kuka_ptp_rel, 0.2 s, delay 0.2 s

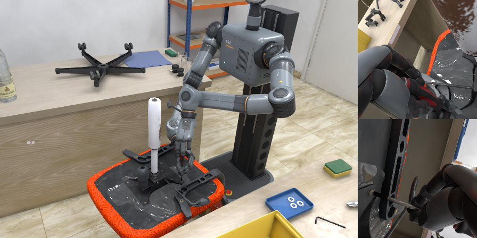R joints 37 -1 -49 42 -69 33 14, 565 220 693, 68 52 -51, -61 79 0, 0, tips 16 43 123, 24 51 125, 6 50 124, -13 47 120. L joints 55 61 -71 114 43 -93 115, 567 222 824, -6 -3 -100, -65 -76 7, 22, tips 16 -28 123, 25 -66 125, 6 -66 124, -13 -40 64. Torso joints 586. Camera 1092 1025 1584, -45 -71 -54, -86 52 3

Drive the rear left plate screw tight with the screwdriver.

R: PTP_REL {A1 0.06, A2 -0.20, A3 0.12, A4 -0.40, A5 0.14, A6 0.10, A7 -0.32}
L: PTP_REL {A1 -0.75, A2 6.65, A3 -2.54, A4 4.08, A5 -4.33, A6 14.55, A7 -13.74}
L: GRIP(4.9)
L: SET_thumb({thumb_x 0.2, thumb_y -3.8, thumb_z -1.9})
L: SET_index({index_x 0.0, index_y 1.9, index_z -1.8})
L: SET_middle({middle_x 0.0, middle_y 1.5, middle_z -1.5})
L: SET_ring({ring_x -0.1, ring_y 0.0, ring_z -2.7})
